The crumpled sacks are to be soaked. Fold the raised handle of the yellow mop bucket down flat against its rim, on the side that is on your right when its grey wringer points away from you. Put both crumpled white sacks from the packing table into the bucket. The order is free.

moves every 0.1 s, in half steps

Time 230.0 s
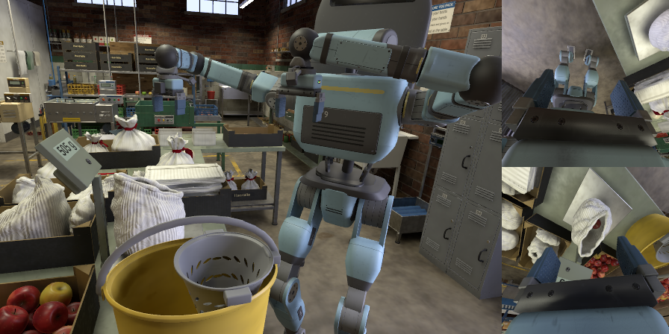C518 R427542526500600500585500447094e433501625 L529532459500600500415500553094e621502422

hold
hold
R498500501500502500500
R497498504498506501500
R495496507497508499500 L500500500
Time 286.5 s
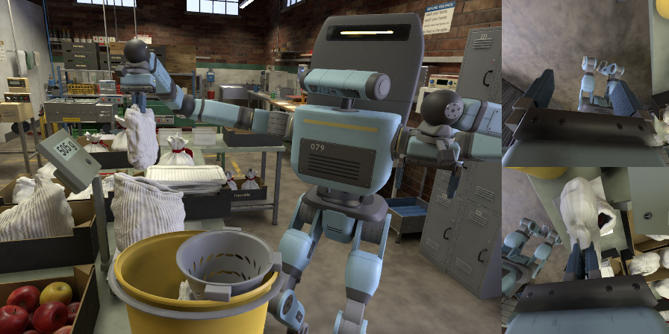C518 R413539494506597476400505495006e426544590 L596563415500600500411500545094e694536427

R533506401
R534506403498504501500
R535506404497504499500
R534504403499504498500
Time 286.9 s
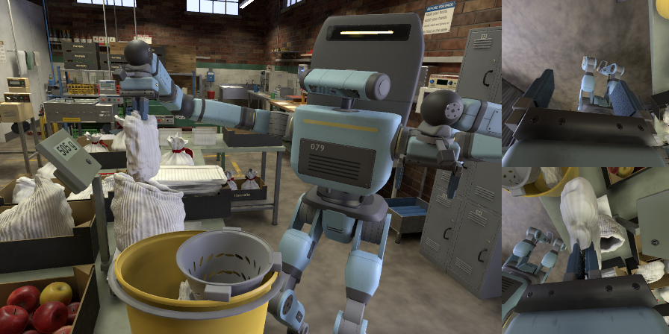C518 R421540472505597476400505498006e429542572 L596563415500600500411500545094e694536427

R534506403500504500500
R536508402500504500500
R534510403499504498500
R534514403
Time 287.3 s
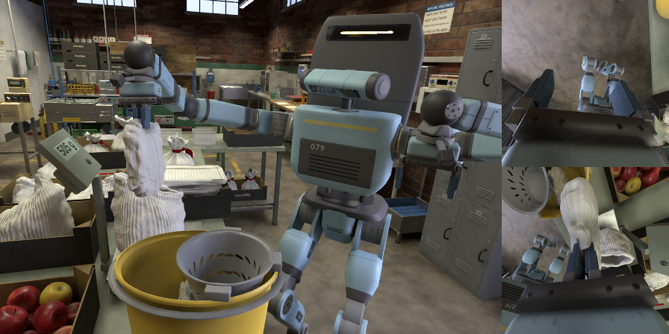C518 R429542450506597476400506501006e436539552 L596563415500600500411500545094e694536427

R535520404498504501500
R533526405500504500500
R532532406500504500500
R531536409500504500500
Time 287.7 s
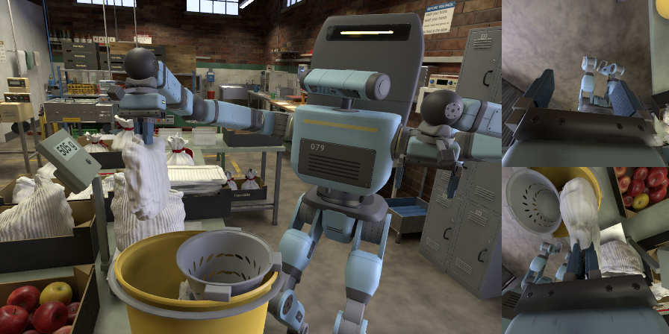C518 R437548429506597476400507504006e448539533 L596563415500600500411500545094e694536427

R529540414497504499500
R528540424497504499500
R521534441
R514524458500502500500
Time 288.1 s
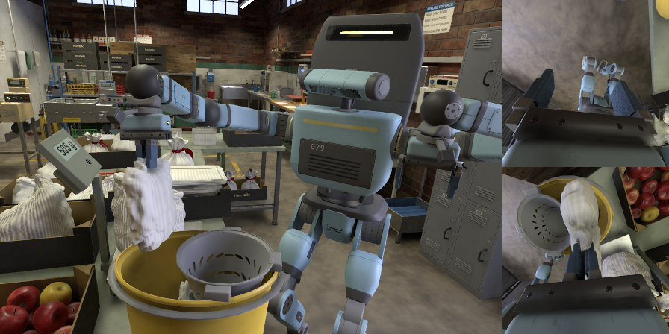C518 R443556412506597475400508506006e461540518 L596563415500600500411500545094e694536427

R505512479
hold
R498500501498500501500
R498500501
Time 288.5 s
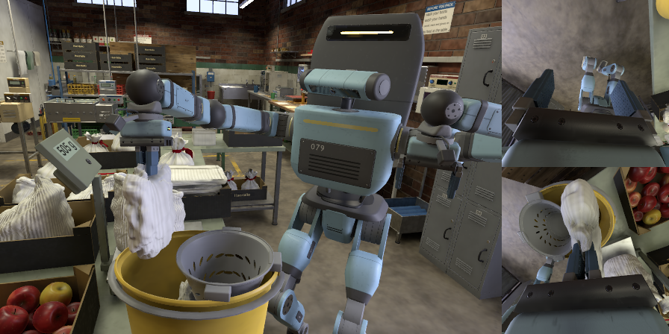C518 R444558409506597475401507507006e465540514 L596563415500600500411500545094e694536427

hold
hold
hold
hold
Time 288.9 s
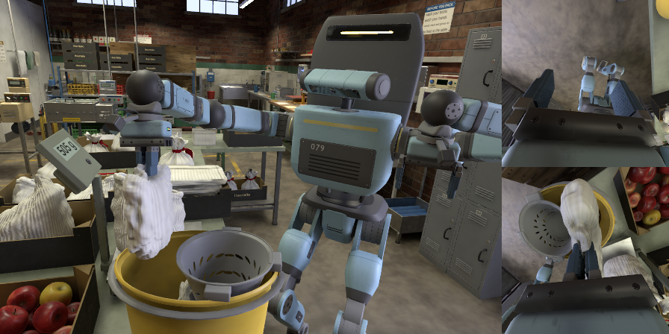C518 R444558409505597475401507507006e464540515 L596563415500600500411500545094e694536427

hold
hold
hold
hold
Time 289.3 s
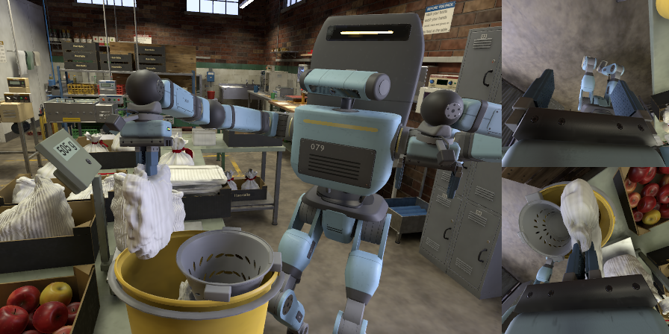C518 R444558409505597475401507507006e464540515 L596563415500600500411500545094e694536427

hold
hold
hold
hold
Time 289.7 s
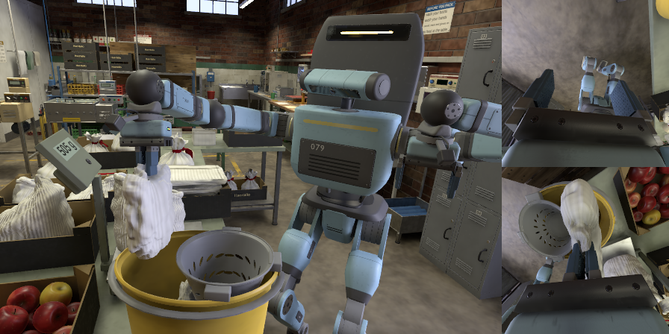C518 R444558409505597475401507507006e464540515 L596563415500600500411500545094e694536427

hold
hold
hold
hold
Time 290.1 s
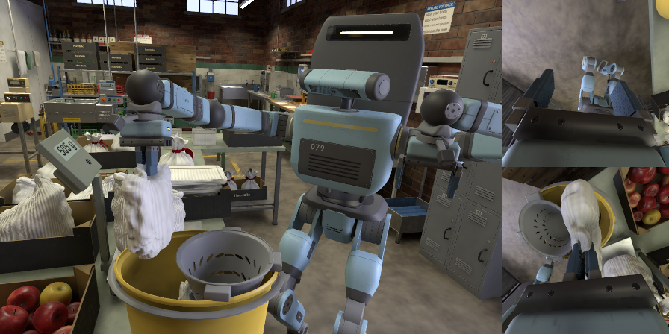C518 R444558409505597475401507507006e464540515 L596563415500600500411500545094e694536427

hold
hold
hold
hold
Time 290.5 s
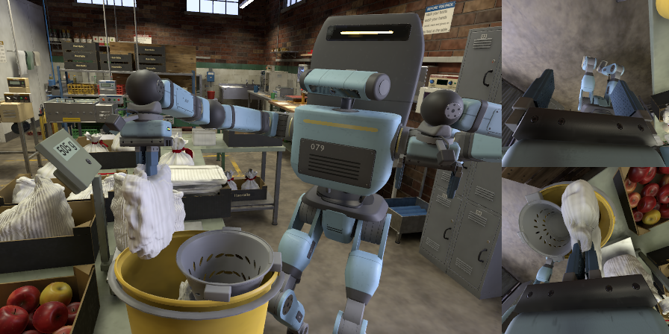C518 R444558409505597475401507507006e464540515 L596563415500600500411500545094e694536427

hold
hold
hold
hold
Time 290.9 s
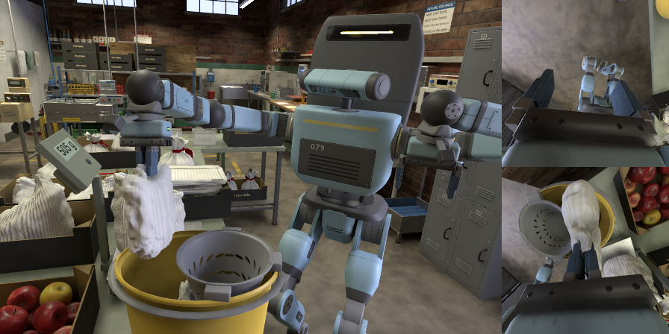C518 R444558409505597475401507507006e464540515 L596563415500600500411500545094e694536427

hold
hold
hold
hold
hold
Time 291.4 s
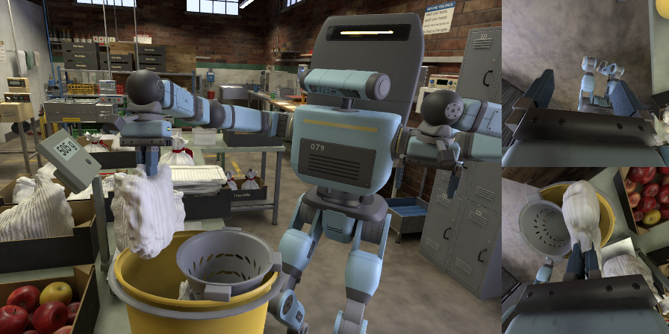C518 R444558409505597475401507507006e464540515 L596563415500600500411500545094e694536427

hold
hold
hold
hold
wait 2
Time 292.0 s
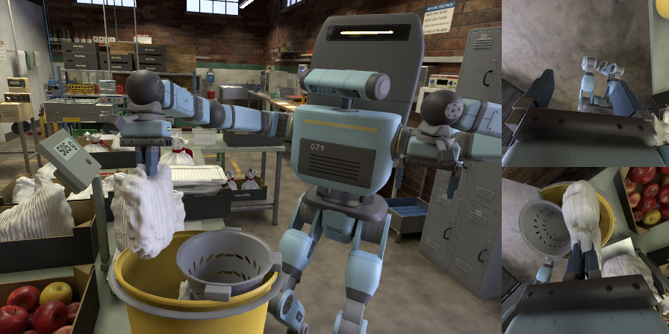C518 R444558409505597475401507507006e464540515 L596563415500600500411500545094e694536427

hold
hold
hold
hold
hold
